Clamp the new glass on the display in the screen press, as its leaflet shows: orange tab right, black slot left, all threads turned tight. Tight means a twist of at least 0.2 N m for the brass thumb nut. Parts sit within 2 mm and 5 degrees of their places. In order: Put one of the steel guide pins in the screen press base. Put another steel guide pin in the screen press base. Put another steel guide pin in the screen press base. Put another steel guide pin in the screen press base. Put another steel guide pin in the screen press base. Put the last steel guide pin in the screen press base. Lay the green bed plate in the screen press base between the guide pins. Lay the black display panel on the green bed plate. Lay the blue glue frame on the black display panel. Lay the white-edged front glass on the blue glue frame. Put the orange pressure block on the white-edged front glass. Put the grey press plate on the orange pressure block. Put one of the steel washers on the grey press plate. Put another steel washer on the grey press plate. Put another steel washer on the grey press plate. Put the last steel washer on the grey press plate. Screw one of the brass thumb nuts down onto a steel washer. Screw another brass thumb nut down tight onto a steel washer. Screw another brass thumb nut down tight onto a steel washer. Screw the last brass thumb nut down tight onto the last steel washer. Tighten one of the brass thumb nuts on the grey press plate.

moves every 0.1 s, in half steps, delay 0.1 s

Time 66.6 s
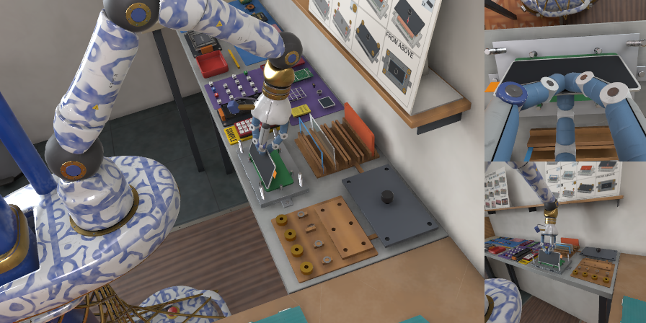C542 R477688471470595492528517595000t500493646i506502646m492505647e435580449

Rt500499500i501500500m499500500
R499498499t500499500i501501500m499501500
Rt500499500i501501500m499501500
Rt500498499i502502499m499501499
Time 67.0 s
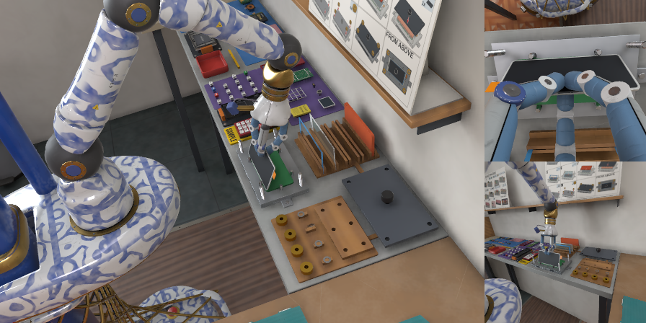C542 R476688471470595492528517595004t500491647i508503647m490506648e435580449

Rm498501499
Rt500499500
Rt500498500i503502500m498501500
R497500500t500497501i503502501
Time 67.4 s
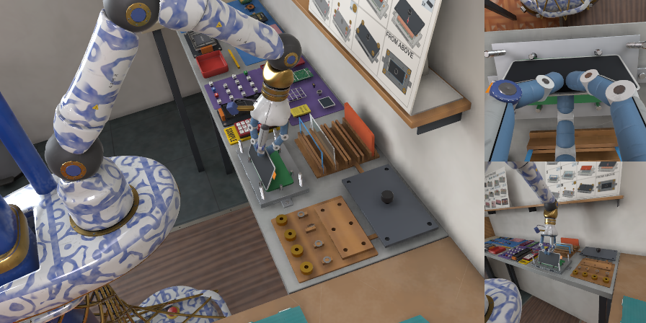C542 R476688470470595492528517595008t500489646i510504646m488507647e435580449

R496500499500498500500t500496501i503503501m499501500
R500502500499496501500t500496500i503503500m498501499
R504506501i502502500
R507508501500498503500t500496500i504503500m496502500
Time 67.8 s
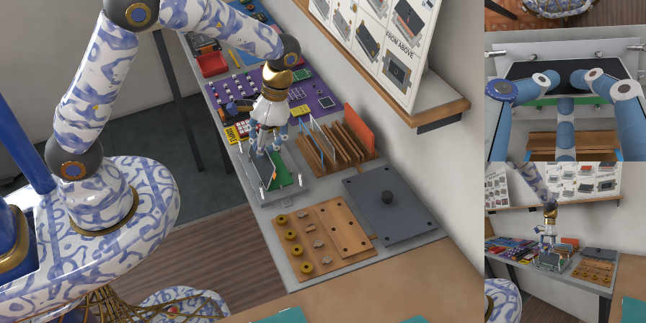C542 R476688470470595491526517595015t500485647i513507646m486508646e436580449

R509510503i503502500m498501500
R509512503500496503500t500495500i505503500m496502500
R509512503t500497500i502501500m498501500
R507514501500496500500t500494500i505503500m495503500
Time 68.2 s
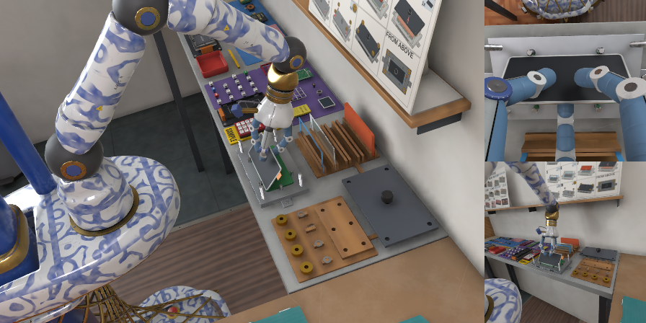C542 R478691471468594490524518595024t500480647i517510646m483510646e438582450

R503514500t500497500i503501500m497501500
R503514500500498500500t500494500i506503500m495503500
R503514500m496502500
hold
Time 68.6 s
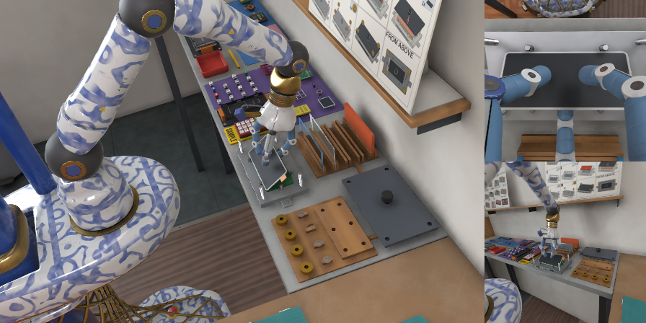C542 R479694471468594490522518596035t500474647i522512646m478513647e440584451

R500504500
hold
hold
R499498501
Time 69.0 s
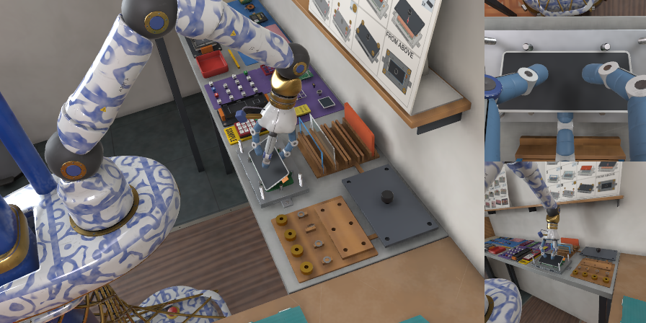C542 R479695471468594490522518596040t500472647i524514646m476514647e441585451

R499500504t500497500i502502500m498501500
R497504503
R499510501m498501500
R499510499t500497500i503501500m497502500
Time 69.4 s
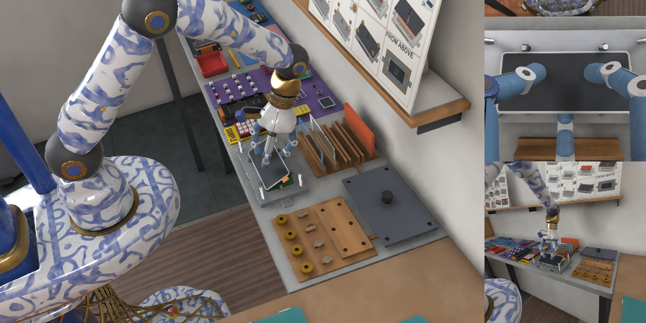C542 R479695472468594490522518596044t500470647i526515646m474515647e441585451

R499510499t500498500m498501500
R504506501i502501500
R513502504
R516500504
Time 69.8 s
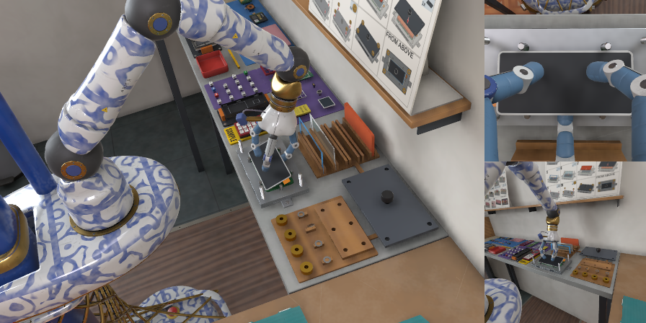C542 R479697472468594490522518596049t500468647i528516646m472516647e442586452

R513500504
R509502503
R509502503
R507504501
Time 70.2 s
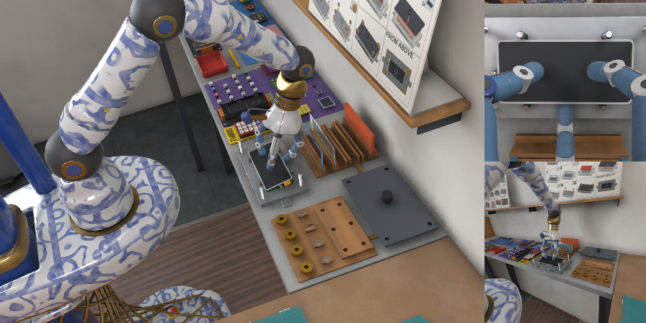C542 R482697473468594490522518596049t500468647i528516646m472516647e444588452

R504506501
R503504500
hold
hold
hold
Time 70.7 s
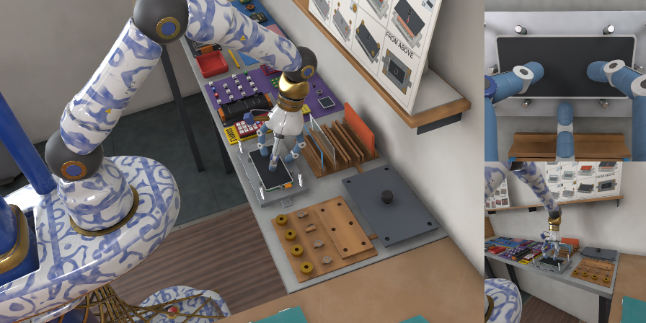C542 R483698473468594490522518596049t500468647i528516646m472516647e445589452

R506468503t500506500i495497500m505497500
R512438505t500511500i491495500m510494500
R527426509504500490500t500512500i490494500m511494500
R540432513506500481500t500511500i490494500m510494500
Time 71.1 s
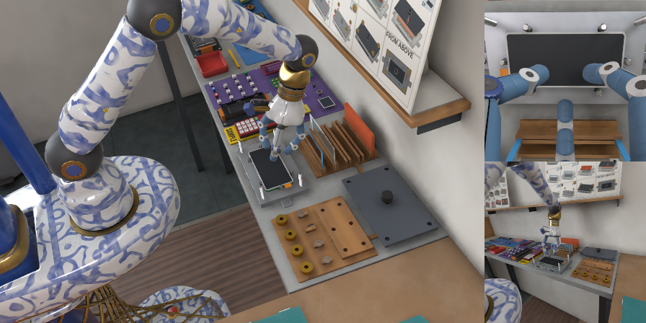C542 R485690473469595490522517596035t500475647i523513647m478513647e443586452

R547452517507500471500t500503499i496498499m504498498
R549474518510500466500t500507498i492495497m509495496
R547488517510500466500t500502500i497498500m502499500
R544492514509500467500t500503499i496498499m504498499
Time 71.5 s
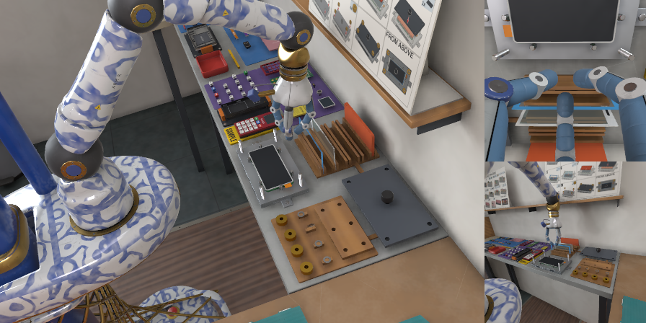C542 R495681477490599497525506597015t500484645i514508645m487507645e437581450

R536494511506500473500t500499501i501501502m498501502
R523496508506500481500t500501500i498499500m501499500
R510498504504500490500t500505498i494496497m506496497
Rt500499500i501500500m499500500
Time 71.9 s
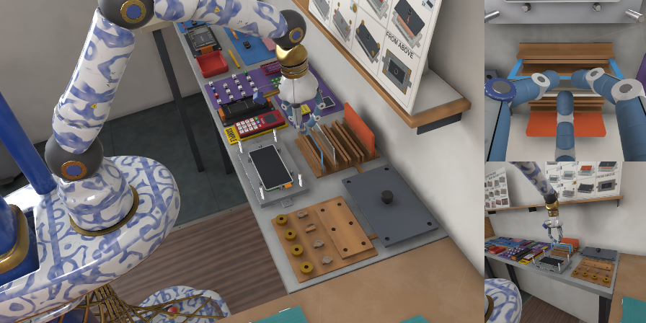C542 R502680480506600502525497597013t500485646i513507646m487507646e433578450

R500498500t500498501i502501501m498502501
hold
R501502501
R506516503
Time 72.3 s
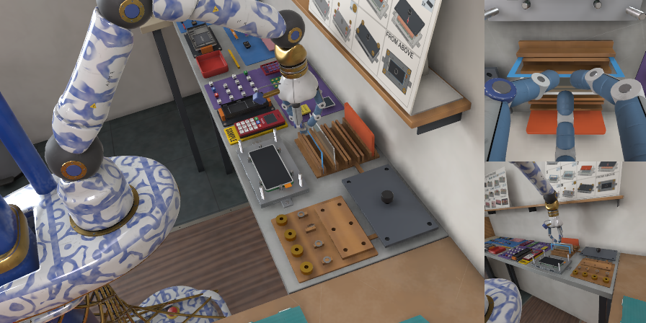C542 R502680480507600502525497597014t500484646i513507646m487508646e433578450

R510530501
R510532501
R504526501
R501520501
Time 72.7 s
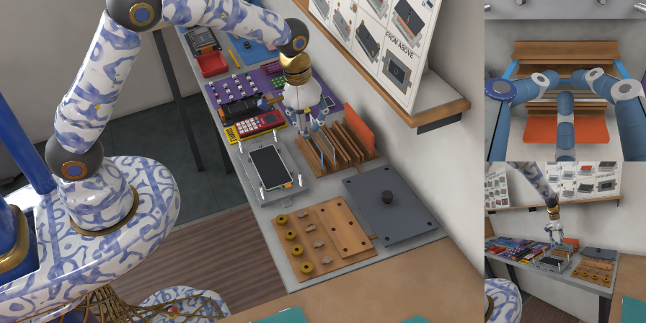C542 R504686480507600502525497597015t500484646i513507646m487508646e436580451

R500518500t500502500i498499500m501499500
R501512499t500505500i496498500m503498500
R503506500
Rt500505500i496498500m503498500
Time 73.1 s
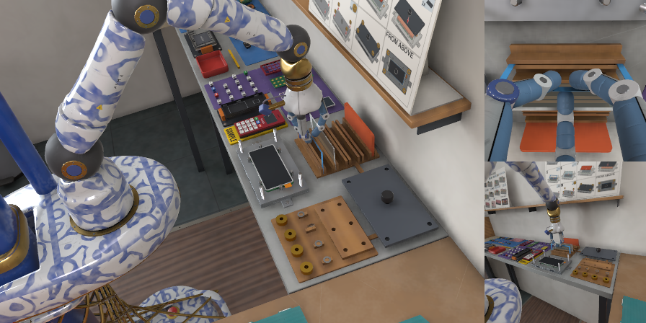C542 R504689480507600502525497597010t500488646i511506646m488507646e438582451

Rt500505500i496498500m503498500
Rt500503500i496498500m503498500
Rt500499500i495497500m504498500
Rt500502499i497499499m502499499
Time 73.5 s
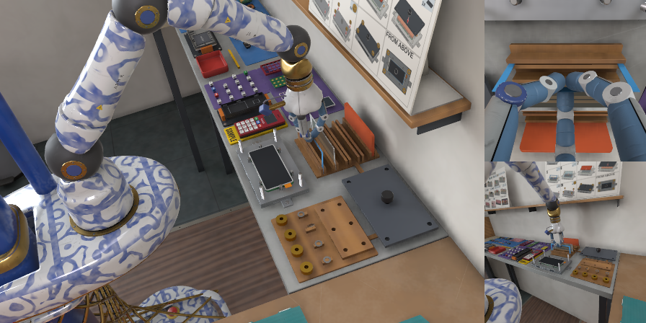C542 R505689480507600502525497597003t500491647i508504647m491505647e438582451

Rt500507496i493497495m506496496
Rt500510495i491496493m509495494
R500498500
R500486500t500507497m508495495
R500476500i491495495
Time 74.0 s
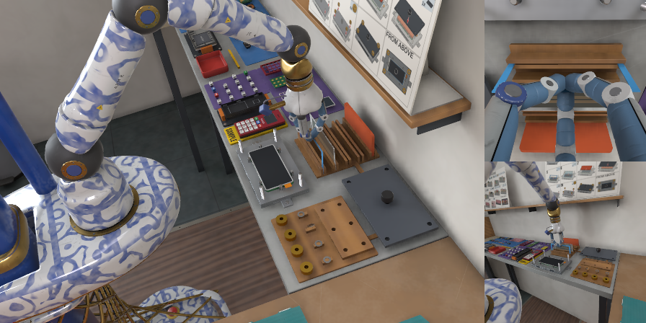C542 R505689480507600502525497597000t500493646i506504646m492505646e438582451

R499468499m508494495
R493462499499500501500
R471460490496500513500
R448464479494500524500
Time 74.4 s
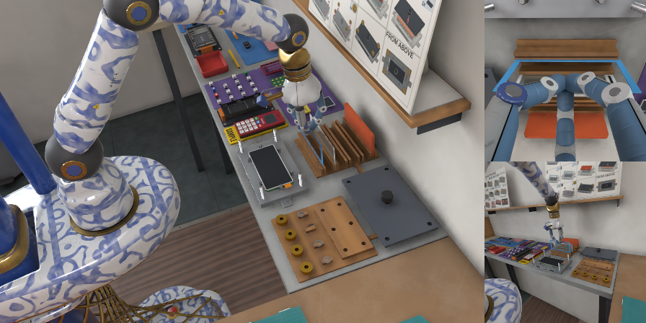C542 R503681480506600501525498597000t500493646i506503646m492505646e435580450

R437482474493500531500t500508496
R434502477490500534500t500509495i489494493m510493493
R438520481489500536500t500510495i488493493m511493493
R444526484490500534500i487493492m512492492
